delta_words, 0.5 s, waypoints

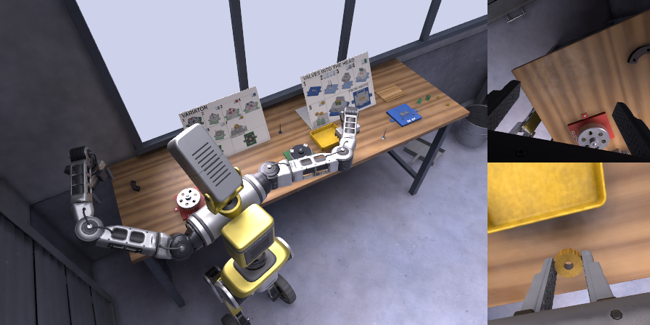R 390 1312 1169, 0 100 0, 91 0 41, 31. L -670 1085 806, 0 100 0, 21 0 98, 110. Base. Camera 1371, -7 77 64, 100 9 0

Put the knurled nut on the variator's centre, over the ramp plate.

R left 28 up 57 near 4 ccw 21 close 10 L right 0 B500500500
